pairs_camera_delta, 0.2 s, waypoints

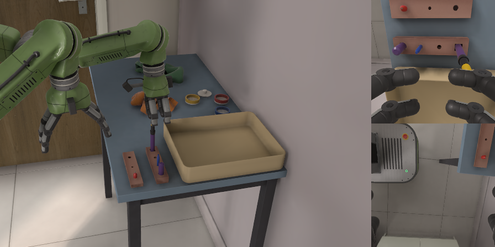R -263 28 982, -3 77 64, 92 -23 32, 126, tips 18 -74 147, 18 74 147, -18 74 147, -18 -74 147. L -79 -6 1208, 5 88 46, -25 -44 86, 27, tips 19 22 130, 18 -21 131, -18 -22 131, -18 22 131. Base. Camera 789, 5 -85 -53

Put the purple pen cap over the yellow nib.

R: position x=+0 y=+0 z=+0 rotation rx=-0.1 ry=+0.0 rz=+0.0 | L: position x=+3 y=+22 z=-20 rotation rx=-7.4 ry=-17.8 rz=-14.7 grip=-1 thumb thumb_x=+0 thumb_y=+0 thumb_z=+0 index index_x=+0 index_y=+0 index_z=+0 middle middle_x=+0 middle_y=+0 middle_z=+0 ring ring_x=+0 ring_y=+0 ring_z=+0 | base forward=+0 left=+0 turn_left=+0.0
